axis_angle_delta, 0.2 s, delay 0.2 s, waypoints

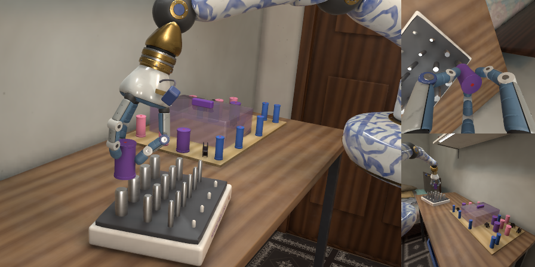R 487 589 167, 12 36 -92, 87 42 27, 34, tips 0 -25 146, 21 12 146, -22 12 146. Base. Camera 36 1164 445, 45 -84 -31, -87 -49 6

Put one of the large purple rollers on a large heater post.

position: 0.0 0.4 -0.1; rotation: 0.84 -0.39 0.38 0.6; gripper: 1.9; thumb: 0.0 1.0 -0.4; index: -1.1 -0.6 -0.5; middle: 1.2 -0.7 -0.5
base: 0.0 0.0 0.1
